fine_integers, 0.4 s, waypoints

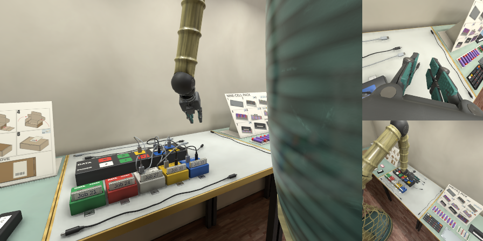R 627 -469 954, 26 -69 -67, -87 -47 15, 30. Base. Camera 153 178 1096, 65 -74 -20, -75 -66 -2
62676,-46894,95399,21635,-12018,8328,2981,0,0,0

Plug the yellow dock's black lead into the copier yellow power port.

63980,-51007,87687,17249,-13158,11136,2983,0,0,-1
